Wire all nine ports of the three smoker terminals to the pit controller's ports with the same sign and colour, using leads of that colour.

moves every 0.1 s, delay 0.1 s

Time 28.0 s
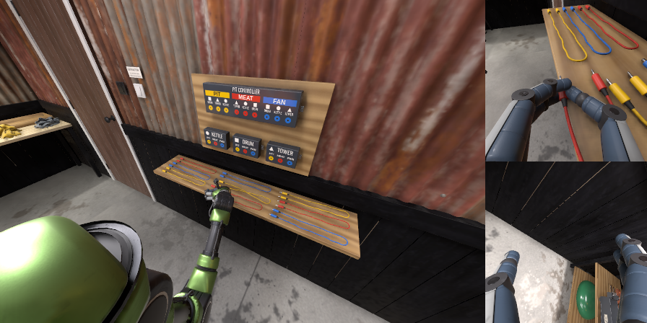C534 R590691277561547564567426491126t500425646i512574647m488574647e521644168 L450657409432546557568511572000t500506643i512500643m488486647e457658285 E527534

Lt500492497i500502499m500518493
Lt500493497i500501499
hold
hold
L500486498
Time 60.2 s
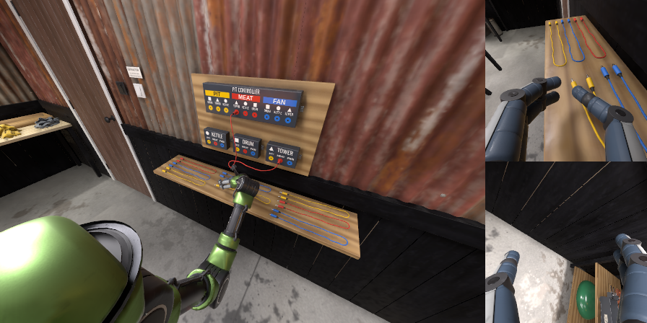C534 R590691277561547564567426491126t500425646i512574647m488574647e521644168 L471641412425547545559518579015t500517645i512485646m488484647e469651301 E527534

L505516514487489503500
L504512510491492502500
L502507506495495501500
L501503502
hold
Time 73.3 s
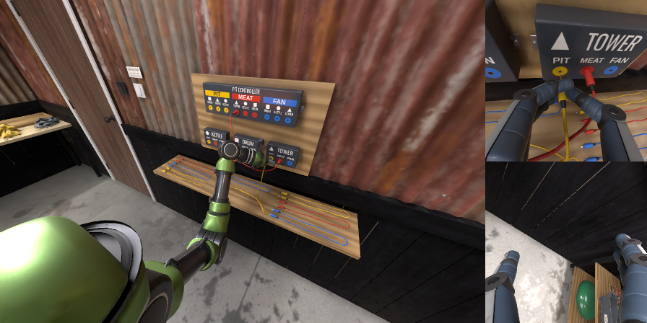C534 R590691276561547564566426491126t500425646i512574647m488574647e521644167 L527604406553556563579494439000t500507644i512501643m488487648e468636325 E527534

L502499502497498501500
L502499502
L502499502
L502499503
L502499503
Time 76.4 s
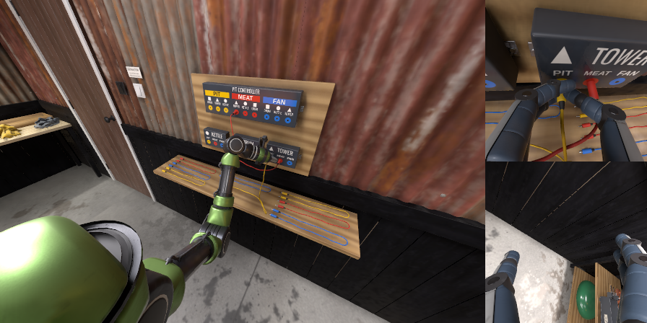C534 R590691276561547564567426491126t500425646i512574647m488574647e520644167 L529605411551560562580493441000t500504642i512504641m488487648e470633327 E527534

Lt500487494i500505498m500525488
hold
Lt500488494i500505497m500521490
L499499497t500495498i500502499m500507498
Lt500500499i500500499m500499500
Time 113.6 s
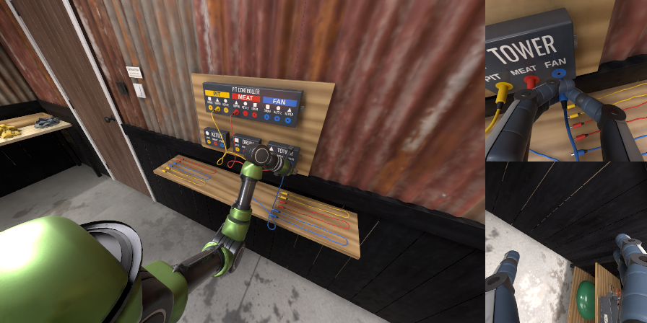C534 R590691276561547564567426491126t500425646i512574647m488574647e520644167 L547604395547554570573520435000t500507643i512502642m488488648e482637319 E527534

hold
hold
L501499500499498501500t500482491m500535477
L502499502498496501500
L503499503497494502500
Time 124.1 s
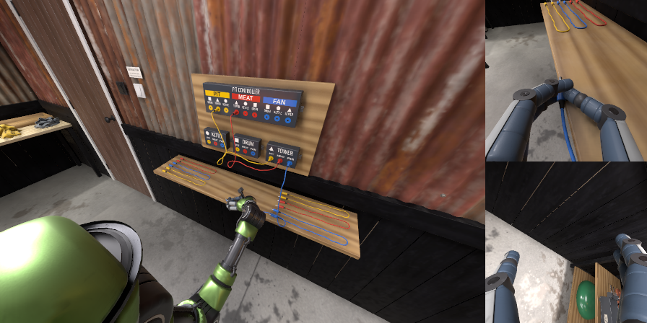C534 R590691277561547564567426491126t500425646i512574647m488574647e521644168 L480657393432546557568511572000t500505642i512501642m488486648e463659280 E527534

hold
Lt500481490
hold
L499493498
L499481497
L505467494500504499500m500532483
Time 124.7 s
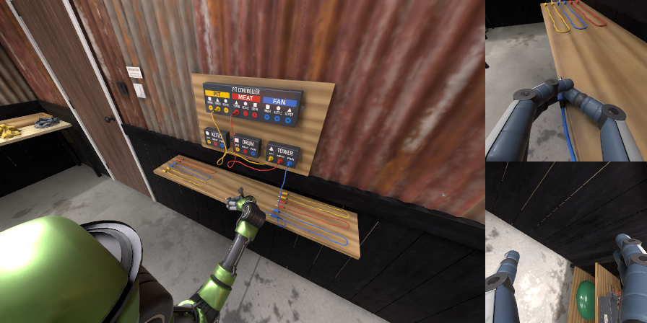C534 R590691277561547564567426491126t500425646i512574647m488574647e521644168 L480655393432546558568511572000t500505642i512501642m488486648e463659280 E527534

L515456488500508499500
L526451482500514498500
L534451478499518498500
L537452477499521498500t500481490m500532482
L537453479499522498500
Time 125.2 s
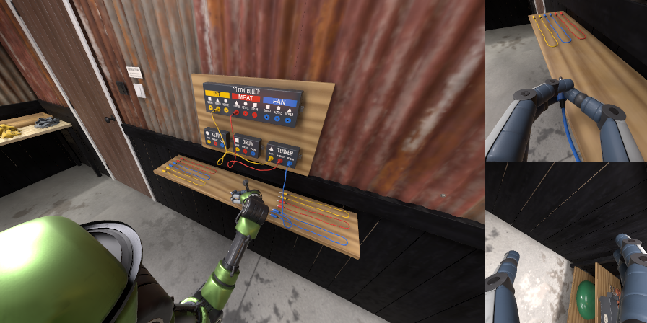C534 R590691277561547564567426491126t500425646i512574647m488574647e521644168 L489637387444548568580509559000t500505642i512501642m488486648e465658281 E527534

L534453483499523497500
L531452488499523497500
L527451492499523497500
L524450495500523497500
L521450498500523497500t500482490m500533481
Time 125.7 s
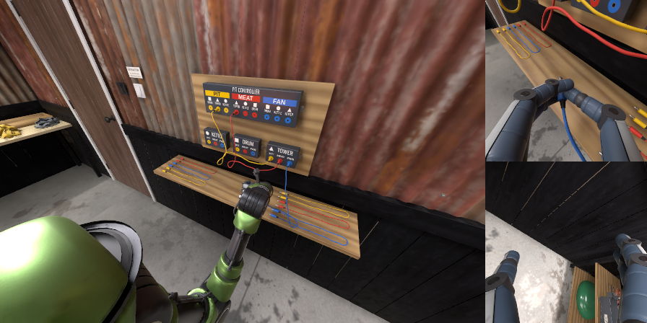C534 R590691277561547564567426491126t500425646i512574647m488574647e521644168 L505615382475550583596506526000t500505642i512501642m488486648e472655290 E527534

L519449500500523497500
L518449501499522498500
L518448501499522498500
L518448501499523497500
L519448501499523497500
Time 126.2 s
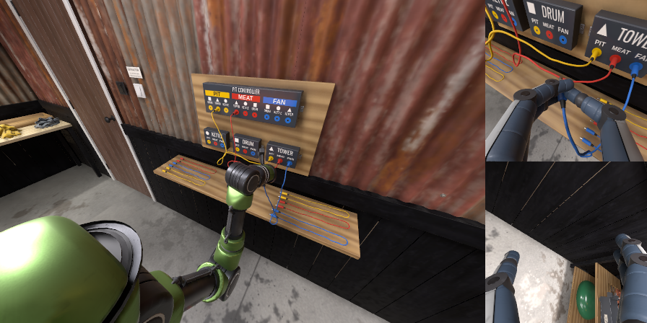C534 R590691277561547564567426491126t500425646i512574647m488574647e520644168 L515593382505552586600503493000t500505642i512501642m488486647e479644309 E527534

L518449501499523497500
L519449501499523497500t500482491m500533480
L519449502499523497500
L520449504499523497500
L521451511499522497500
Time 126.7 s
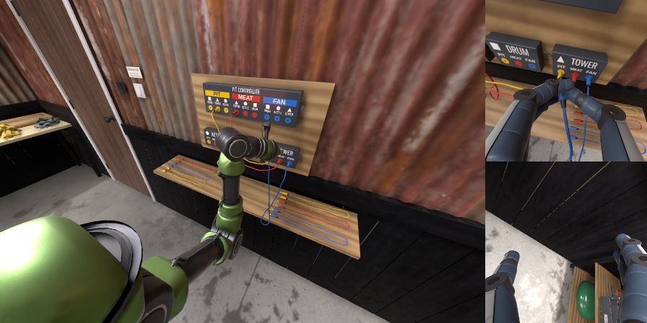C534 R590691277561547564566426491126t500425646i512574647m488574647e520644167 L524572383535552578592498460000t500506643i512502642m488487647e481627330 E527534

L524454520500520497500
L525461529500517498500
L526469536500514498500
L523478536500510499500t500482491m500533479
L518485531500507499500
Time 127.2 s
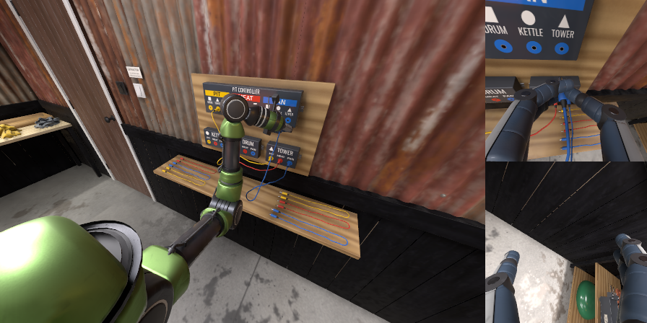C534 R590691276561547564566426491126t500425646i512574647m488574647e520644167 L535556395554552566579495439000t500506643i512502642m488487647e481609342 E527534

L512490521
L506494511
Lt500486494i500508495m500530482
L500499499501500499500t500492497i500504498m500525486
Lt500495498i500499500m500520490
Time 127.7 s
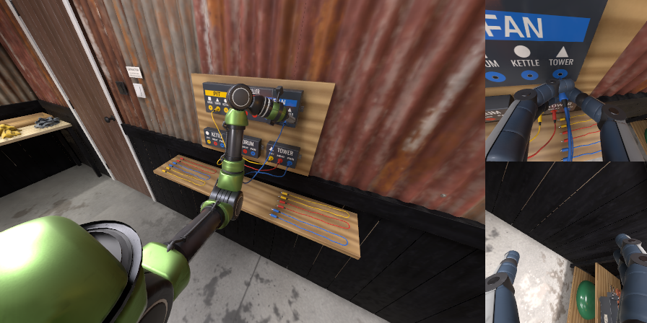C534 R590691276561547564566426491126t500425646i512574647m488574647e520644167 L538554401557551564577495436000t500507644i512502642m488488647e481605344 E527534

Li500500499m500519491
L500499499t500492497i500501499
hold
hold
hold
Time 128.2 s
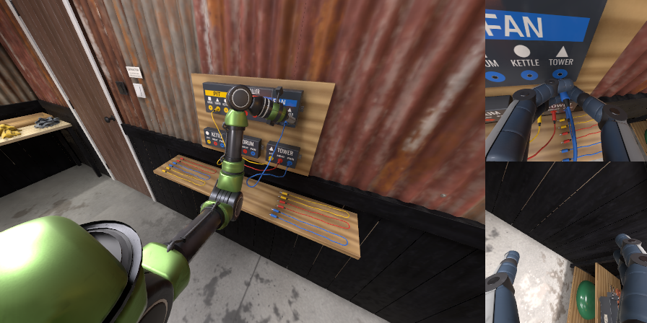C534 R590691276561547564567426491126t500425646i512574647m488574647e520644167 L538554401557551565577495436000t500509645i512501642m488488646e481605344 E527534

hold
hold
hold
hold
hold
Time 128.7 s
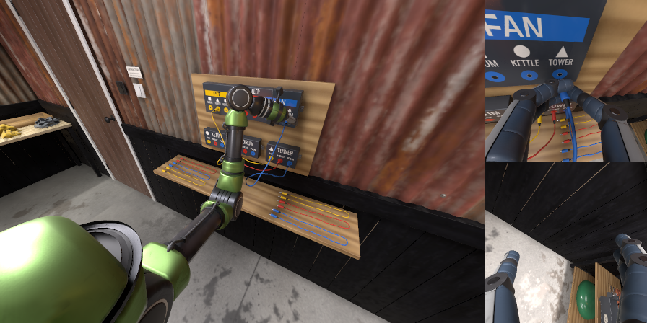C534 R590691276561547564566426491126t500425646i512574647m488574647e520644167 L538554401557551565577495436000t500510645i512501642m488489646e481605344 E527534

hold
hold
hold
hold
hold
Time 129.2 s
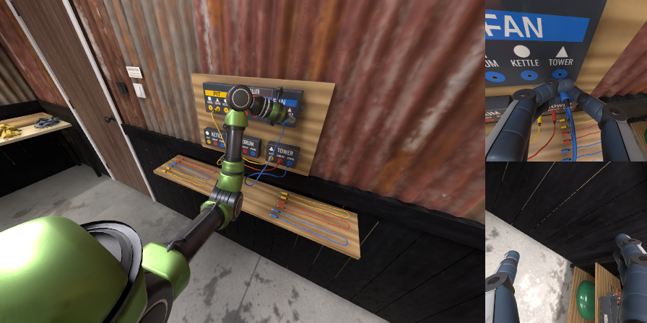C534 R590691276561547564566426491126t500425646i512574647m488574647e520644167 L538554401557551565577495436000t500510645i512501642m488489646e481605344 E527534

hold
hold
hold
L499499499500502500500
L499499500500505500500
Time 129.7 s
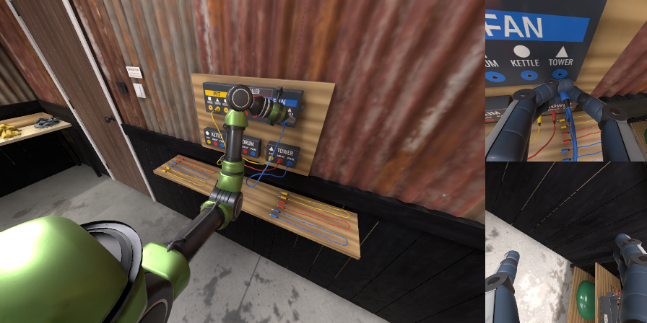C534 R590691276561547564567426491126t500425646i512574647m488574647e520644167 L538554401557551565577495436000t500510645i512501642m488489646e481605344 E527534

L499499501500507500500
L499499501500508500500
L499500501500508500500
L499500501500507500500
L500500502
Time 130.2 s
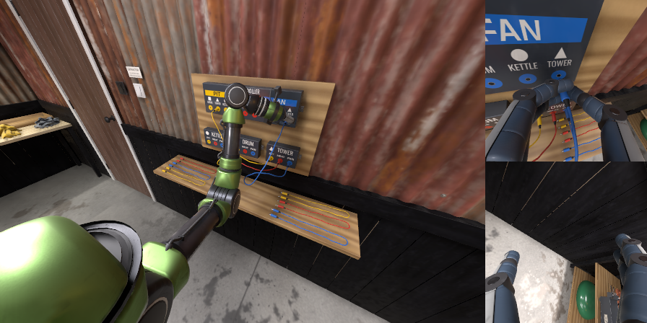C534 R590691276561547564566426491126t500425646i512574647m488574647e520644167 L538554402564551558569495428000t500510645i512501642m488489646e478603346 E527534

L501499502
L502499503
L502499503
L502499503
L502499503
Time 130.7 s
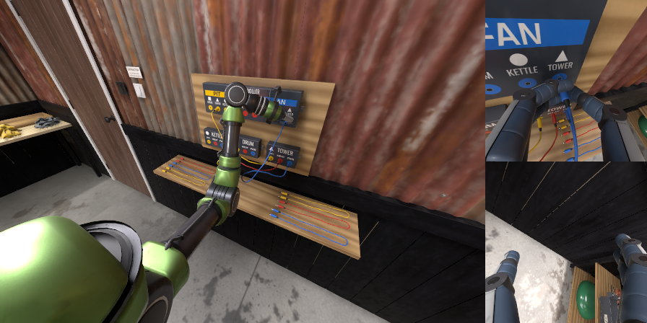C534 R590691276561547564566426491126t500425646i512574647m488574647e520644167 L539554403565551557568495427000t500510645i512501642m488489646e478603346 E527534

Lt500490496i500502499m500519491
Lt500486494i500505498m500521489
Lt500483492i500507497m500523488
Lt500481490i500508495m500525486
Lt500478488i500510494m500527485
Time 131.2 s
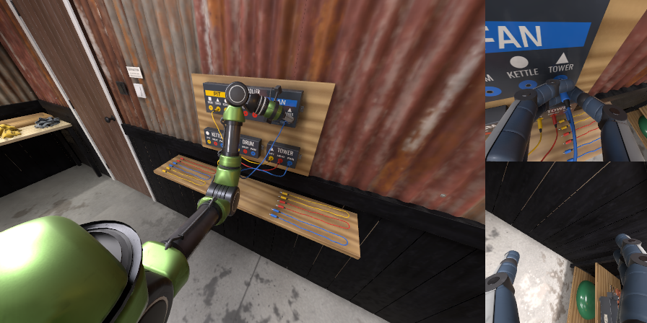C534 R590691277561547564566426491126t500425646i512574647m488574647e521644168 L539554404565551557568495427000t500509644i512503642m488489646e479602347 E527534

Lt500476486i500511493m500529483
Lt500477487
Li500510494
Lt500477488
L501500501
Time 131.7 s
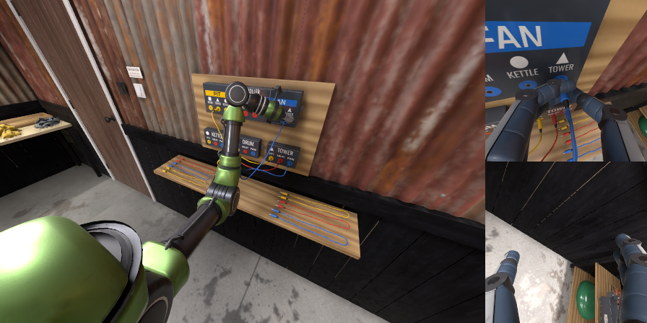C534 R590691277561547564566426491126t500425646i512574647m488574647e521644168 L539554404565551557568495427000t500508644i512504641m488489646e479602346 E527534

L502500502
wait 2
Lt500476487i500510494m500530482
L503501503t500473484i500513492m500533480
L505502504
L507502505
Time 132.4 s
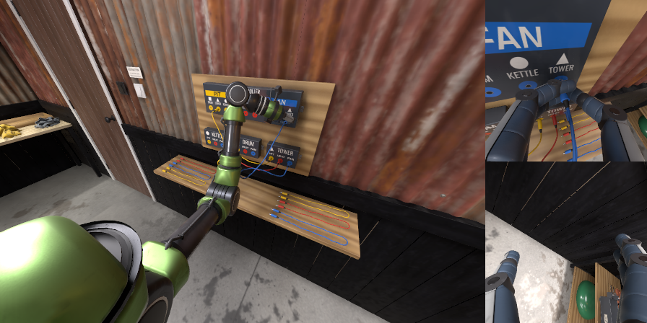C534 R590691277561547564566426491126t500425646i512574647m488574647e521645168 L540554405565551557568495427000t500508644i512505641m488489646e479602347 E527534

L507502506
hold
L506502506
L506502506
hold
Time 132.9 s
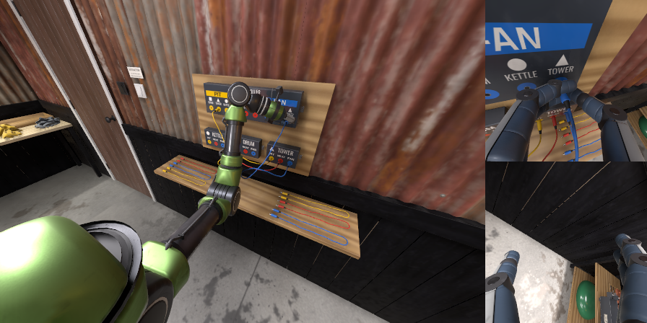C534 R591691277561547564566426491126t500425646i512574647m488574647e521645168 L541554406565551557568495427000t500508644i512505641m488489645e480602347 E527534

Lt500469478i500512492m500528486
hold
hold
Lt500471481m500530484
hold
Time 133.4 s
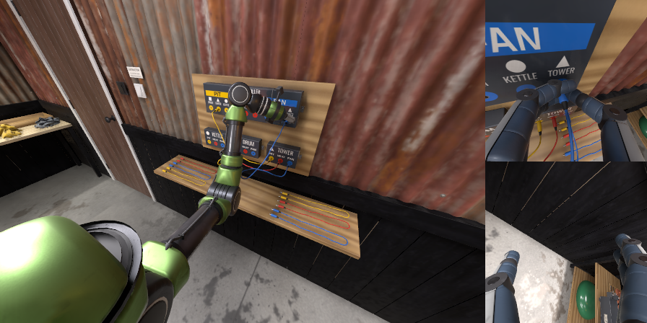C534 R591691277561547564566426491126t500425646i512574647m488574647e521645168 L541554406565551557568495427000t500506642i512505640m488488646e480602347 E527534

L504500503
hold
hold
L501500499
L500499498t500473482m500531483
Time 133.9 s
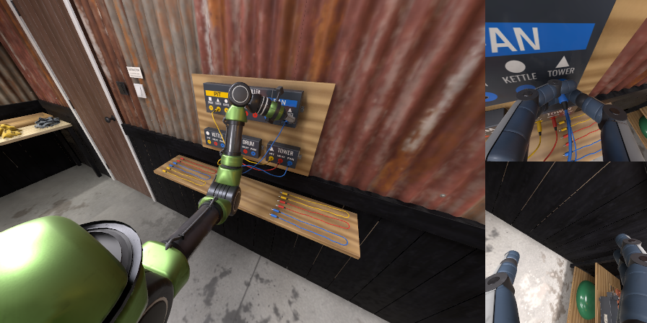C534 R591691277561547564566426491126t500425646i512574647m488574647e521645168 L541554406565551557568495427000t500506642i512505640m488488646e480602347 E527534

L499499497
L498498496
hold
L498498496501501500500
hold
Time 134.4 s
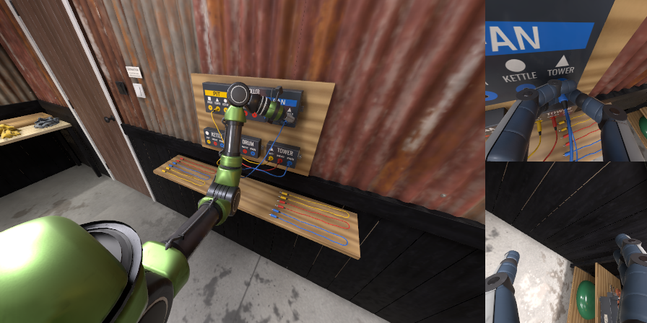C535 R590691276561547564567426491126t500425646i512574647m488574647e520644167 L540554405565551557568495427000t500506642i512505640m488488647e479602346 E527534

hold
Lt500473483m500532482
hold
hold
hold
